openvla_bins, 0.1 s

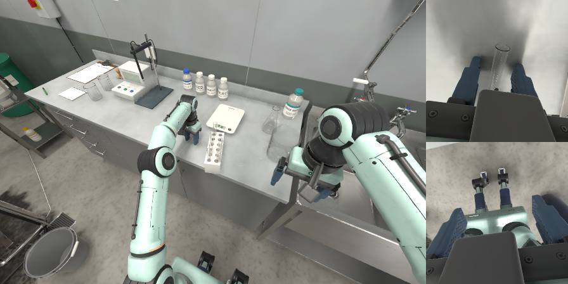R 213 117 423, 0 64 76, 91 32 -27, 94. L -110 -11 848, -3 68 73, 85 40 -34, 45. Camera 656, 0 -65 -76

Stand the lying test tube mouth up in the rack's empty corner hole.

128 128 128 128 128 128 255 128 128 128 128 128 128 122
